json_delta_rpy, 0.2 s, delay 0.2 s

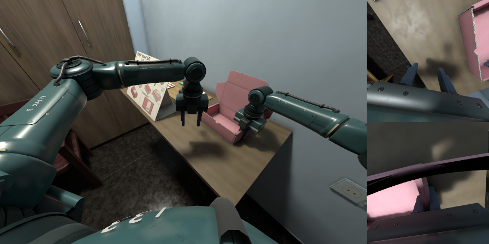R 561 -131 16, 0 1 -100, -63 -78 0, 9. L 480 98 110, 0 0 -100, 25 -97 0, 50. Base. Camera 110 23 439, 73 21 -65, 28 -96 0

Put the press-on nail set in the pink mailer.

{"right": {"position": {"x": 0.1, "y": 0.1, "z": -0.7}, "grip": 0.26}}
